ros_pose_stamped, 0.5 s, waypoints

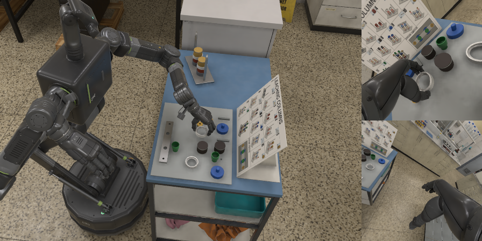R 303 -401 426, 0 0 -100, 100 0 0, 96, tips 15 -12 123, 21 106 124, 4 106 125, -13 107 122, -28 104 102. L 523 139 46, 0 0 -100, -100 -5 0, 52, tips 15 -14 125, 24 -81 126, 6 -80 125, -10 -41 58, -21 -40 52. Base. Camera 708 -855 1283, -18 63 -76, 95 32 3
right_pose: {position: {x: 0.3029, y: -0.4012, z: 0.4259}, orientation: {x: -0.707, y: -0.707, z: 0.002, w: 0.000}}
right_gripper: {position: 0.0960}
right_thumb: {thumb_x: 0.0150, thumb_y: -0.0120, thumb_z: 0.1231}
right_index: {index_x: 0.0211, index_y: 0.1057, index_z: 0.1242}
right_middle: {middle_x: 0.0039, middle_y: 0.1063, middle_z: 0.1253}
right_ring: {ring_x: -0.0125, ring_y: 0.1067, ring_z: 0.1216}
right_little: {little_x: -0.0282, little_y: 0.1044, little_z: 0.1022}
left_pose: {position: {x: 0.5226, y: 0.1392, z: 0.0463}, orientation: {x: 0.724, y: -0.690, z: -0.002, w: 0.000}}
left_gripper: {position: 0.0522}
left_thumb: {thumb_x: 0.0154, thumb_y: -0.0137, thumb_z: 0.1246}
left_index: {index_x: 0.0236, index_y: -0.0814, index_z: 0.1256}
left_middle: {middle_x: 0.0060, middle_y: -0.0804, middle_z: 0.1254}
left_ring: {ring_x: -0.0096, ring_y: -0.0408, ring_z: 0.0576}
left_little: {little_x: -0.0214, little_y: -0.0404, little_z: 0.0521}
base: {forward: 0.0000, left: 0.0000, turn_left: 0.000}

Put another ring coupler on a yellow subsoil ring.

right_pose: {position: {x: 0.3023, y: -0.4003, z: 0.4264}, orientation: {x: -0.707, y: -0.707, z: 0.001, w: 0.000}}
left_pose: {position: {x: 0.4780, y: 0.2266, z: 0.1028}, orientation: {x: 0.739, y: -0.674, z: 0.001, w: -0.001}}
left_gripper: {position: 0.0377}
left_thumb: {thumb_x: 0.0161, thumb_y: -0.0280, thumb_z: 0.1228}
left_index: {index_x: 0.0228, index_y: -0.0747, index_z: 0.1249}
left_middle: {middle_x: 0.0061, middle_y: -0.0721, middle_z: 0.1241}
left_ring: {ring_x: -0.0101, ring_y: -0.0420, ring_z: 0.0564}
left_little: {little_x: -0.0216, little_y: -0.0420, little_z: 0.0506}
base: {forward: -0.0001, left: -0.0001, turn_left: 0.000}
